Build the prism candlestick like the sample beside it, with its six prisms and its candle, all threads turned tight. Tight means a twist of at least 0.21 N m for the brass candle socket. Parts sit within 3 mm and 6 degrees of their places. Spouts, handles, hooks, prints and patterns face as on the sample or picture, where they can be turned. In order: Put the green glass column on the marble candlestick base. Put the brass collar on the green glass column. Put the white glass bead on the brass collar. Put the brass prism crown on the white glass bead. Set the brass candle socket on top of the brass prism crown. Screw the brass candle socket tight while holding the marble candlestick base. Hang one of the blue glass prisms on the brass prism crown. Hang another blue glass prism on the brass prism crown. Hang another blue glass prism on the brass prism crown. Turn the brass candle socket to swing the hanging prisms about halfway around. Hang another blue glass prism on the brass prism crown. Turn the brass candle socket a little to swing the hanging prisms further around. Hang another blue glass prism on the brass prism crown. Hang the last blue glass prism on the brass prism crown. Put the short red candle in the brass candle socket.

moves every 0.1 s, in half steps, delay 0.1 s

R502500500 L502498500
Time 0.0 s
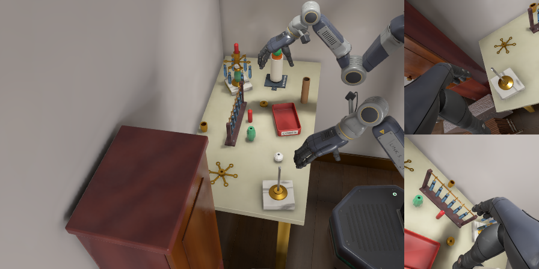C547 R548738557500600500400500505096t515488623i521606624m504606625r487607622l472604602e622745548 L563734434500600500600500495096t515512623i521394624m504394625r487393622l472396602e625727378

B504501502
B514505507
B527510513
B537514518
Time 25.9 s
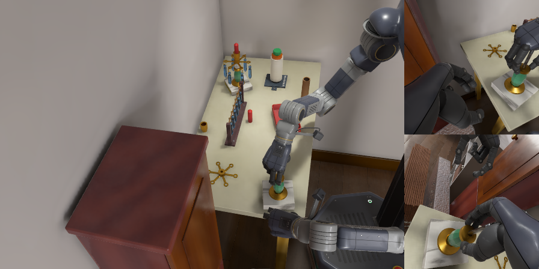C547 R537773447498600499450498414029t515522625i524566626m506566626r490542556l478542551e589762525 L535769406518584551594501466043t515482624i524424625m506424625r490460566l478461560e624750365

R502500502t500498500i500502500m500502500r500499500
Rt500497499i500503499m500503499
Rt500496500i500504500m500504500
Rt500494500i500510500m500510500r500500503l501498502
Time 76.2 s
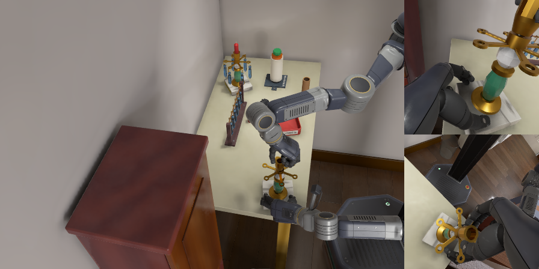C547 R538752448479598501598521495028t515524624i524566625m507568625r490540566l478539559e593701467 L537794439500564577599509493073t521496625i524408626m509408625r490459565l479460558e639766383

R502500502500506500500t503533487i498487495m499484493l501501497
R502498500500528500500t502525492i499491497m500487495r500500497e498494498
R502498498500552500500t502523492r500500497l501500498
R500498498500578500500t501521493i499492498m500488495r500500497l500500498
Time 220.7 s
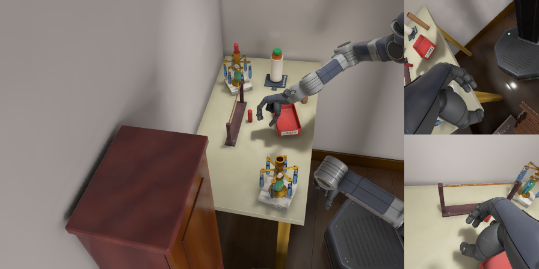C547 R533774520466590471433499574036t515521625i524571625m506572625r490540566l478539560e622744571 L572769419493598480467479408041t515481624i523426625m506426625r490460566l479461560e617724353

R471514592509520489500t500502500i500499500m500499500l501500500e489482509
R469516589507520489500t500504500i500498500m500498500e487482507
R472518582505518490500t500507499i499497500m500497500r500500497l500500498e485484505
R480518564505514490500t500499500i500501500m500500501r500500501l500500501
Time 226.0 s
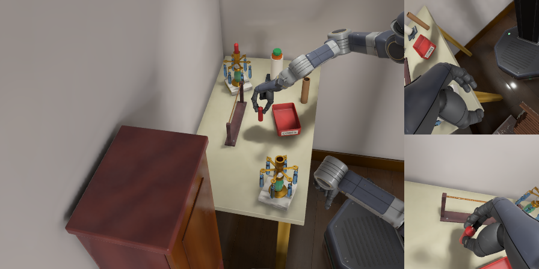C547 R530761520482595473417500556013t515532624i524559626m506560625r490543556l478542551e614731576 L572769419493598480467479408041t515481624i523426625m506426625r490460566l479461560e617725353

R518446417498466500500e459470488
R516448417500464500500
R514448415500464500500
R512448415498466500500e452470473
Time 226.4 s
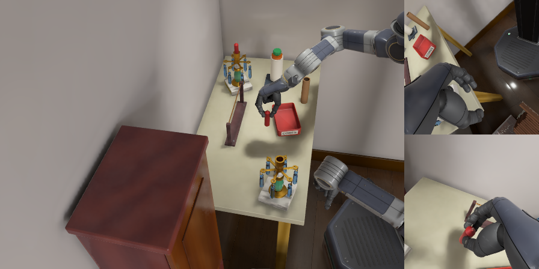C547 R534749501490595470405500531012t515532624i524559625m506560625r490543556l478542551e606725573 L572769419493598480467479408041t515481624i523426625m506426625r490460566l479461560e617725353

R508450414498468502500e451468469
R507452412500468502500e448468461
R505452410500466500500e448468455
R501456410500466500500e451470451
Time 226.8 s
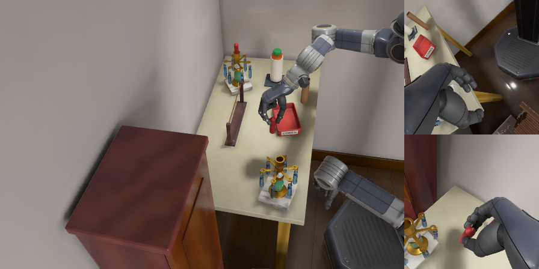C547 R536738481498595468400500506012t515532624i524559625m506560625r490543556l478542551e594718566 L572769419493598480467479408041t515481624i523426625m506426625r490460566l479461560e617725353

R501462410500466502500e455474447
R503474410500466502500e460482442
R505488410500466500500e465488442
R507506424500470500500e475498451
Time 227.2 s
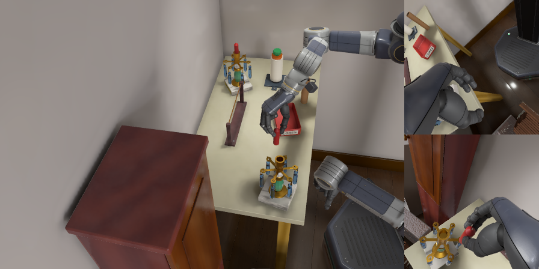C547 R536732461506595469402500479012t515532624i524559625m506560625r490543556l478542551e584711554 L572769419493598480467479408041t515481624i523426625m506426625r490460566l479461560e617725353

R509522447500478500500
R507524471500488500500
R505512490
hold
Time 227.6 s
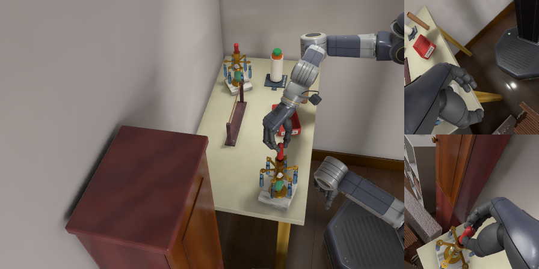C547 R537736450511595471406500466012t515532624i524559625m506560625r490543556l478542551e580712546 L572769419493598480467479408041t515481624i523426625m506426625r490460566l479461560e617725353

hold
R502498502
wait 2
R502498504
hold
R502498502
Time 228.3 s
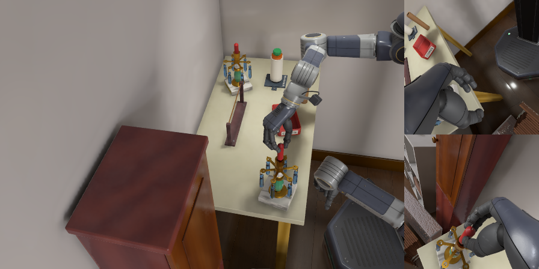C547 R537736450511595471406500466012t515532624i524559625m506560625r490543556l478542551e580712546 L572769419493598480467479408041t515481624i523426625m506426625r490460566l479461560e617725353

hold
hold
R502502500502500500500t502520493i498490497m500492497
R504506500504500502500t502523491i498488496m500491496
R504510500t502524491i498487496m499490496
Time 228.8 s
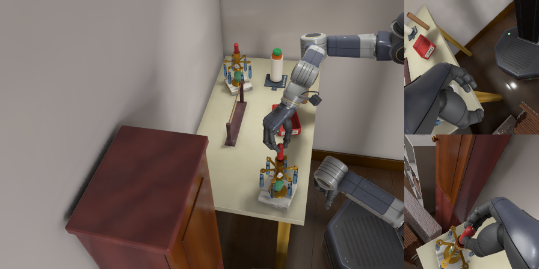C547 R537736450511595471406500466012t515532624i524559625m506560625r490543556l478542551e580712546 L572769419493598480467479408041t515481624i523426625m506426625r490460566l479461560e617725353

R502512500i498487495m499489495
R502514502
R502516502
R504518500
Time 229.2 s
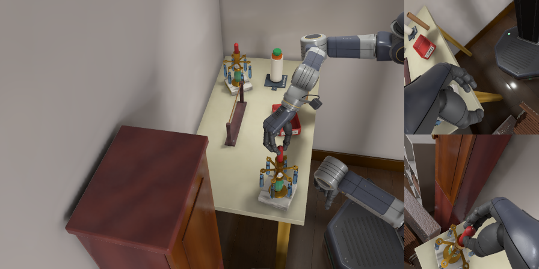C547 R537739450510596472406500466011t514533624i524558626m506560625r490543556l478542551e580714546 L572769419493598480467479408041t515481624i523426625m506426625r490460566l479461560e617725353

R504520498
R502520498
R502518500
R502518500
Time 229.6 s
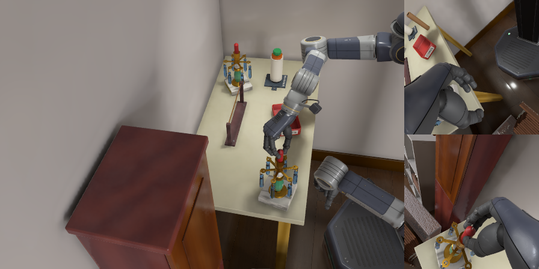C547 R537743450510595472406500466011t514533624i524558625m506560625r490543556l478542551e581716546 L572769419493598480467479408041t515481624i523426625m506426625r490460566l479461560e617725353

R504524500e502506500
hold
R502522498
hold
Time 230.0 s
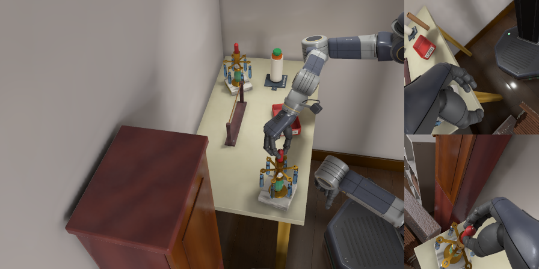C547 R538743450509595471406498466011t515533624i524558625m506560624r490543556l478542551e581716546 L573769419493598480467479408041t515481624i523426625m506426625r490460566l479461560e617725353

hold
R502514500
R502506502
R502502502
R502500502
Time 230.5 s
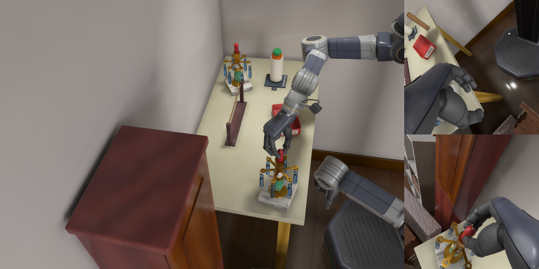C547 R538743450510595472406499466011t515533624i524558625m506560625r490543556l478542551e581716546 L572769419493598480467479408041t515481624i523426625m506426625r490460566l479461560e617725353

hold
R504500500
hold
hold
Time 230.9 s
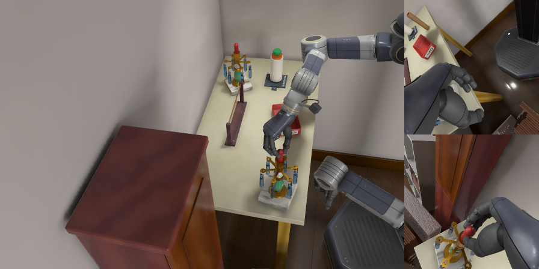C547 R538743450510595472406500466011t514533624i524558625m506560625r490543556l478542551e581716546 L572769419493598480467479408041t515481624i523426625m506426625r490460566l479461560e617725353

Rt502518494i498491497m500492497
Rt501506498i499497499m500497499
Rt500499500i500501500m500501500
Rt500498500i500502500m500502500
Rt500497500i500503500m500503500
Rt500496500i500504500m500504500
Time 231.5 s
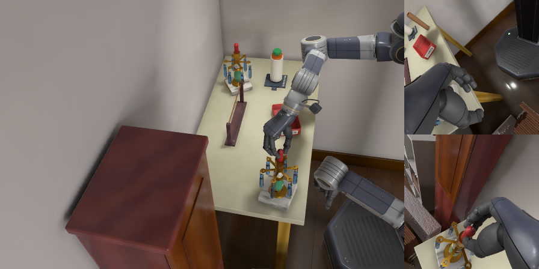C547 R538743450510596472406500466015t514531624i525560626m506562625r490543556l478542551e581716546 L572769419493598480467479408041t515481624i523426625m506426625r490460566l479461560e617725353

Rt500489500i500513500m500512500r500498504l500498504
Rt501482500i500520500m500519500r500499503l500499503
Rt501483500i499518499m500517500r500498507l501498506
Rr500499504l500500503
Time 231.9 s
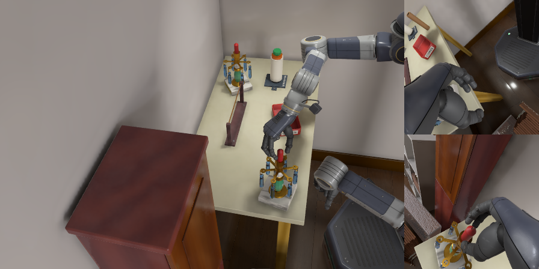C547 R538743450510596472406500466039t514520624i525574626m506575625r490542559l478541553e581716546 L572769419493598480467479408041t515481624i523426625m506426625r490460566l479461560e617725353

Ri499504500r500500504l500500503
Rr500500502l500500502
Rr500500502
Rr500500502
Rr500500502l501500501
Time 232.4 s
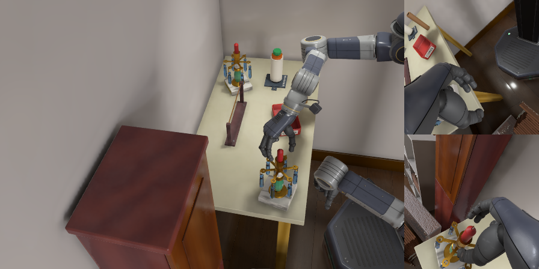C547 R538743450510596472406500466060t515509624i523584625m506584625r490541564l478540558e581716546 L572769419493598480467479408041t515481624i523426625m506426625r490460566l479461560e617725353

Rr500499501
R502496502l500499501
R499478508l500499501
R496460516
R489446529
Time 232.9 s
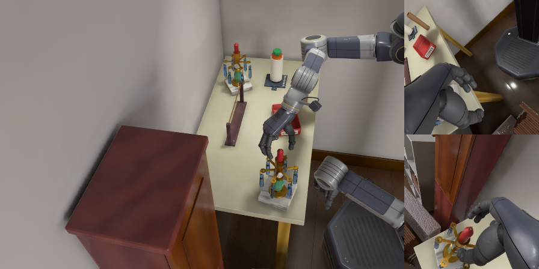C547 R537740451510596472406500466060t515509624i523584626m506584625r490540566l478539560e581715546 L572769419493598480467479408041t515481624i523426625m506426625r490460566l479461560e617725353

R478442542e502468518
R466454557e507472527
R459468564
R467480553
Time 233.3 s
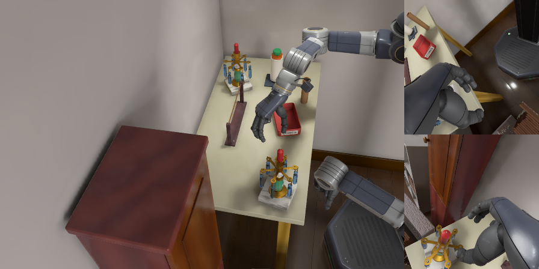C547 R531729461510596472406500466060t515509624i523584626m506584625r490540566l479539560e582709551 L572769419493598480467479408041t515481624i523426625m506426625r490460566l479461560e617725353

R478488536
R492494517
R499496506500500500500
R502498500
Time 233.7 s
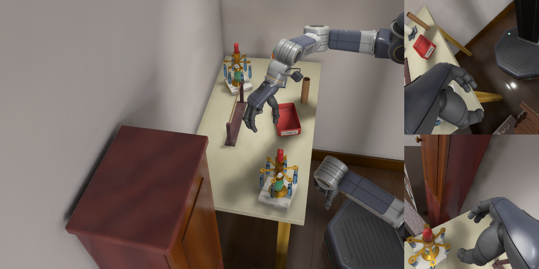C547 R527727468510595472406500466060t515509624i523584626m506584625r490540566l479539560e584709554 L572769419493598480467479408041t515481624i523426625m506426625r490460566l479461560e617725353

hold
hold
hold
hold
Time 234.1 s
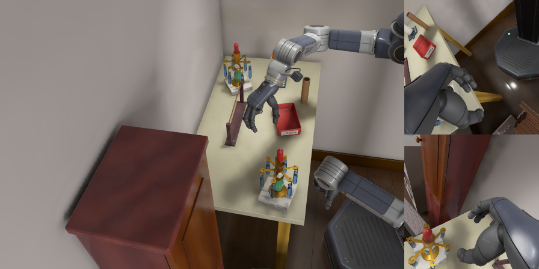C547 R526727468510595472406500466060t515509624i523584626m506584625r490540566l479539560e584709554 L572769419493598480467479408041t515481624i523426625m506426625r490460566l479461560e617725353

hold
hold
hold
hold
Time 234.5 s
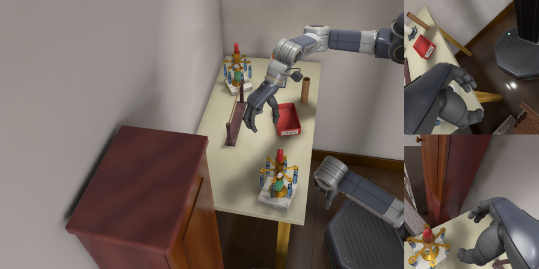C547 R527727468510595472406500466060t515509624i523584626m506584625r490540566l479539560e584709554 L572769419493598480467479408041t515481624i523426625m506426625r490460566l479461560e617725353

done
